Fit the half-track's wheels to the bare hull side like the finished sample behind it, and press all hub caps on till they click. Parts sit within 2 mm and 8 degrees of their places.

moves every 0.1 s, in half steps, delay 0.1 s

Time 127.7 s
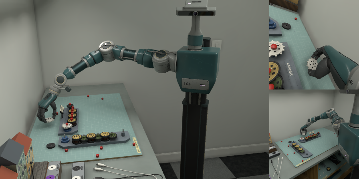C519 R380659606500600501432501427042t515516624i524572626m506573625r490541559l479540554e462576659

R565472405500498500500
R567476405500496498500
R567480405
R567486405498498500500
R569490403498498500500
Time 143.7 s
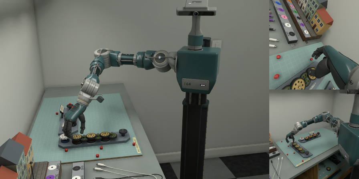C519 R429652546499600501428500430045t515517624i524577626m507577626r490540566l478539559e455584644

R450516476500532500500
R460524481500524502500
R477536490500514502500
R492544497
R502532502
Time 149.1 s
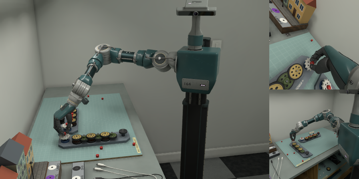C519 R412656559499600501413500450007t515535625i525556626m507557626r490540562l478539556e456579647

R502500502
hold
hold
Rt501503499i499498499m500498499
R504500502t500501500i500500501m500499500
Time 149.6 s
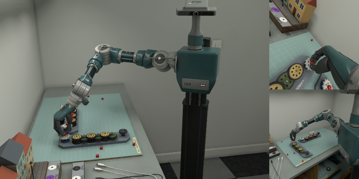C519 R412657559499600501413500450007t515535625i525556626m507556626r490540562l478539556e456579647

Rt500499500i500501500m500501500
R504498500t500498500i500502500m500502500
R502496500i500502499m500503499
R502494500t500497500i500503500m500503500
R502494502t500494500i500508500m500508500r500500501l500500501
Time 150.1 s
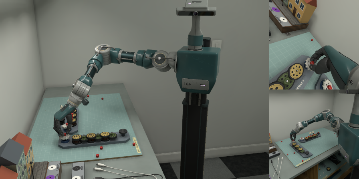C519 R412657559499600501413500450011t515533625i524558626m507559626r490540562l478539556e456580647

R504490502t500496500m500506500r500500502l500500502
R508476499i499504499
R516460497t500500499r500500502l501500502
R539464489r500500502
R565478483
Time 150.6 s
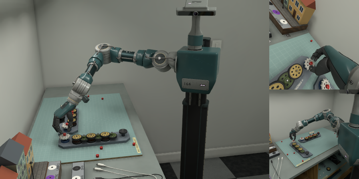C519 R413653559499600501413500450022t515528625i524565625m507566626r490540564l478539558e456578647

R592496473
R608504468
R618512465
R616518467
R610530470
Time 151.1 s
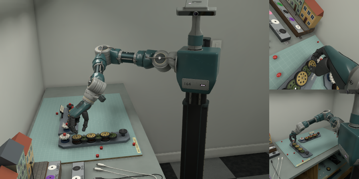C519 R435651552499600500413499450022t515528624i524566625m507566626r490540566l479539559e455582645

R600540472502500500500
R577542478e495560462
R553538484
R528522494
R514510499
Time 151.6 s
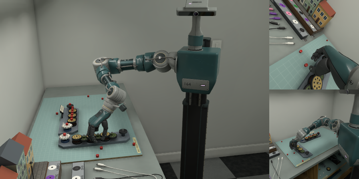C519 R456660546499600501413499450022t515528624i524566625m507566626r490540566l479539559e454597636

R502500502
hold
hold
hold
R504504500
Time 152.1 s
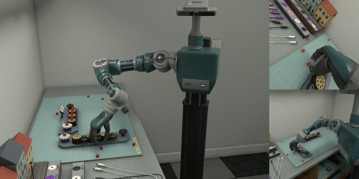C519 R457662546499600501413500450022t515528624i524566625m507566626r490540566l479539559e454598636

R506512500
R506524502
R504532502
R502528502
R502518500
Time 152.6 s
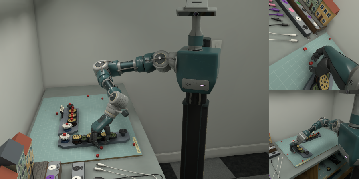C519 R458667546499600501413500450022t515528624i524566625m507566626r490540566l479539559e454600635

R502508502
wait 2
R502498500
hold
Rt500504500i500496500m499494499
hold
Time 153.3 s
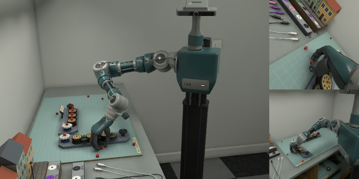C519 R458669546499600501413500450022t515528624i524565625m507566626r490540566l479539559e454601635

Rt500504500i500496500m500494499
Rt500503500i500496500m500496500
Rt500503500i500496500m500496500
Rt500503500i500496500m500496500
Rt500504500i500496500m500496500
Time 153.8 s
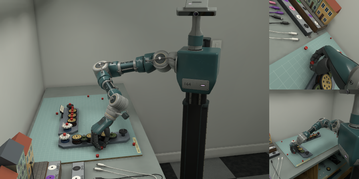C519 R458669546499600501413500450009t515534624i524559625m506557625r490540566l479539559e454601635

Rt500499500m500501500
Rt500504499i500499499m500499499r500500499
Rr500500498l500500498
Rt500506499m500498500r500500497
Rt500504499i499498500l500500498
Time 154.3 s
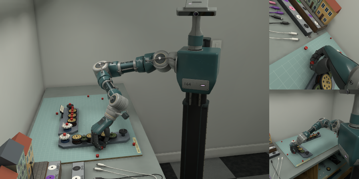C519 R458668546499600501413500450008t515534624i524558625m506556625r490540564l479539558e454601635

Rm500497499r500501498l500501498
hold
hold
R502474502
R498448504
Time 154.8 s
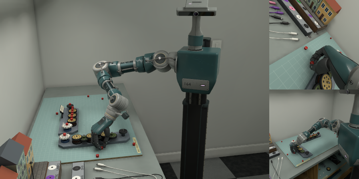C519 R458668546499600501413500450007t515534624i524558626m507556625r490541562l478540556e454601635

R482432507
R465436513
R442446522
R424456530
R414472534
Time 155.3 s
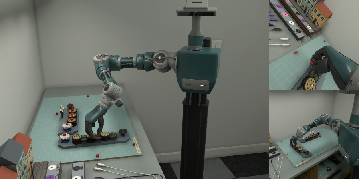C519 R449654549499600501413500450007t515534624i524558626m507556625r490541562l478540556e454591640

R412484533
R422492530
R436498525
R459510517
R479522510
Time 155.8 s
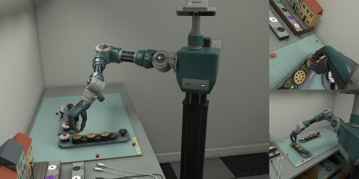C519 R429651556499600501413500450007t515534624i524558626m507556625r490541562l478540556e456579647

R494518504
hold
R502498500
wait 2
R502502500
R502506500
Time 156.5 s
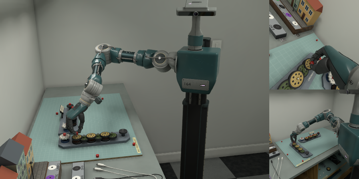C519 R427654556499600501413500450007t515534624i524558626m507556625r490541562l478540556e456579647

R502510500
R502512502
R502510502t501504499m500499500
hold
hold
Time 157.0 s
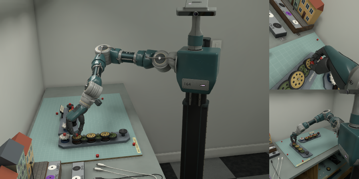C519 R427657556499600501413500450007t515534624i524558626m507556625r490541562l478540556e456580647

hold
Rt500502499i500499499
R502500502t499500500i500499500m500500499
Rt500499500i500501500m500501500
R502498502t500498500i500502500m500502500
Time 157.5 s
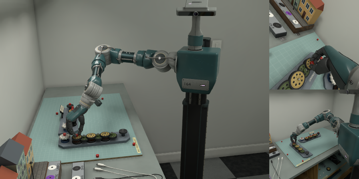C519 R427657556499600501413500450008t515534624i524558626m507556625r490541562l478540556e456580647

R502494500t500498500i500503500m500503500
Rt500497500i500503500m500503500
R504494500t500495500i500506500m500508500r500500502l500500501
R504492502t500497500l500500502
R506476500i500503500m500504500r500500502
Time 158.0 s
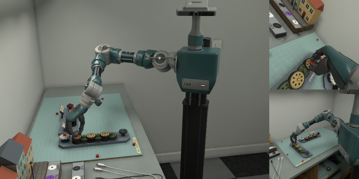C519 R427657556499600501413500450017t515530624i524562626m507561625r490541562l478540556e456580647

R508462495r500500502
R521464482500498500500l500499501
R534478467500496500500r500499501
R552502450500492500500r500499501
R565516437500488500500l501500501
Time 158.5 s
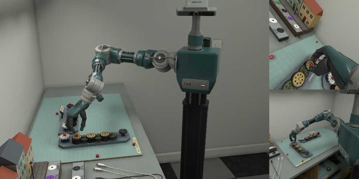C519 R429651554499600501414500449022t515528624i524565626m507565625r490541565l478540558e456581646

R575526428500484500500
R575528426500484500500
R571530431500486500500e498572440
R565530437498488500500
R552528450498492500500
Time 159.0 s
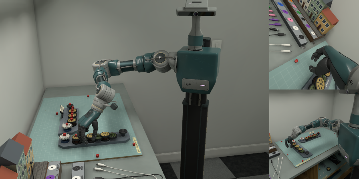C519 R447657536499600501420500440022t515528624i524565626m507565625r490540566l479539559e454600633

R540526465500496500500
R521516482
hold
hold
hold
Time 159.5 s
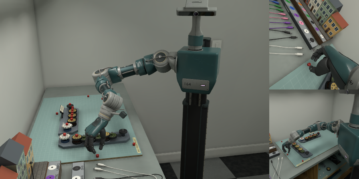C519 R455662528499600501423500437022t515528624i524565626m507565625r490540566l479539559e455608625

R504504504
R504512504
R504524504
R504530502
R502528502
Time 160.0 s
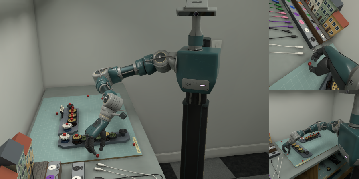C519 R455664529499600501423500437022t515528624i524565626m507565625r490540566l479539559e455609625

R502518502
R502508502
hold
hold
Rt500503500i500497500m500497500
Rt500505500i500494500m500495500
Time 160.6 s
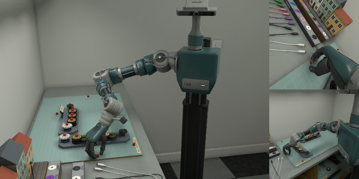C519 R455669529499600501423500437022t515528624i524565626m507565625r490540566l479539559e455611625

Rt500505500m500495500
Rt500505500i500494500m500495500
Rt500505500i500494500m500495500
Rt500505500i500494500m500495500
Rt500501499i500498499m500499499
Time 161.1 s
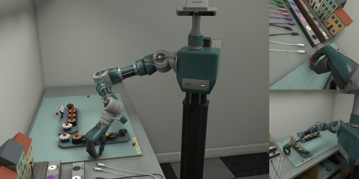C519 R455669529499600501423500437008t515534625i524558626m507558626r490540566l479539559e455611625

Rt500505498i499497499m499498499r500500499l500500499
Ri499498499r500500498l500500498
Rm500499499r500500497l500500497
Rt501504499
hold
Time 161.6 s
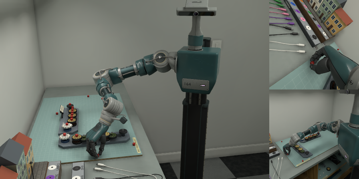C519 R455669529499600501423500437007t515535624i524557626m506557625r490540564l479540557e455611625

Rr500501498
hold
R502486502
R500462504498498500500
R491444517498492500500
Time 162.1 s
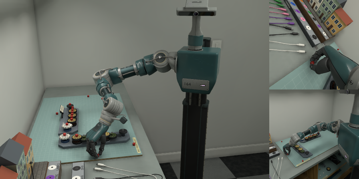C519 R455668529500600501423500437007t515535624i524557626m507558625r490541562l479540556e455610625

R479444536500480500500
R470456550500470500500
R466470557500462500500
R468478555500460500500
R468480553500460500500
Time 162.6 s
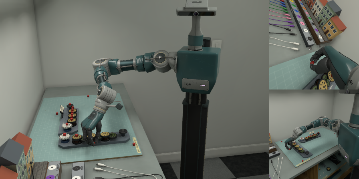C519 R449657537499600500436500423007t515535624i524557626m507557625r490541561l479539556e454594638

R470480550500460500500
R470480550500460500500
R468482553500460500500
R464484557500462500500
R468494551500468500500
